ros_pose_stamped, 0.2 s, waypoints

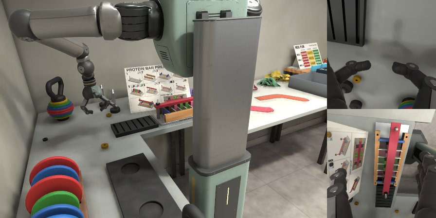R 423 -208 260, 0 0 -100, -99 -15 0, 126, tips 0 -76 145, 23 74 147, 0 74 147, -23 74 147. L 421 362 113, 0 -5 -100, -8 100 -5, 34, tips 0 27 129, 23 -100 131, 0 -25 131, -23 -99 132. Base. Camera -649 457 548, 84 -37 -39, -42 -91 -4
right_pose: {position: {x: 0.4227, y: -0.2085, z: 0.2601}, orientation: {x: 0.758, y: -0.652, z: 0.000, w: 0.000}}
right_gripper: {position: 0.1261}
right_thumb: {thumb_x: 0.0000, thumb_y: -0.0761, thumb_z: 0.1451}
right_index: {index_x: 0.0230, index_y: 0.0743, index_z: 0.1468}
right_middle: {middle_x: 0.0000, middle_y: 0.0744, middle_z: 0.1468}
right_ring: {ring_x: -0.0230, ring_y: 0.0738, ring_z: 0.1469}
left_pose: {position: {x: 0.4210, y: 0.3622, z: 0.1129}, orientation: {x: 0.039, y: -0.999, z: 0.027, w: 0.001}}
left_gripper: {position: 0.0344}
left_thumb: {thumb_x: 0.0000, thumb_y: 0.0270, thumb_z: 0.1287}
left_index: {index_x: 0.0230, index_y: -0.1005, index_z: 0.1311}
left_middle: {middle_x: 0.0000, middle_y: -0.0252, middle_z: 0.1307}
left_ring: {ring_x: -0.0230, ring_y: -0.0989, ring_z: 0.1324}
base: {forward: 0.0000, left: 0.0000, turn_left: 0.000}

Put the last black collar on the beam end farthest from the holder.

right_pose: {position: {x: 0.4226, y: -0.2085, z: 0.2603}, orientation: {x: 0.758, y: -0.653, z: 0.001, w: 0.000}}
right_gripper: {position: 0.1260}
right_thumb: {thumb_x: 0.0000, thumb_y: -0.0753, thumb_z: 0.1453}
right_index: {index_x: 0.0230, index_y: 0.0737, index_z: 0.1471}
right_middle: {middle_x: 0.0000, middle_y: 0.0735, middle_z: 0.1470}
right_ring: {ring_x: -0.0230, ring_y: 0.0735, ring_z: 0.1471}
left_pose: {position: {x: 0.4297, y: 0.4133, z: 0.1043}, orientation: {x: 0.115, y: -0.993, z: 0.027, w: -0.004}}
left_gripper: {position: 0.0343}
left_thumb: {thumb_x: 0.0000, thumb_y: 0.0271, thumb_z: 0.1285}
left_index: {index_x: 0.0230, index_y: -0.1032, index_z: 0.1284}
left_middle: {middle_x: 0.0000, middle_y: -0.0249, middle_z: 0.1305}
left_ring: {ring_x: -0.0230, ring_y: -0.1029, ring_z: 0.1287}
base: {forward: 0.0002, left: 0.0002, turn_left: 0.000}
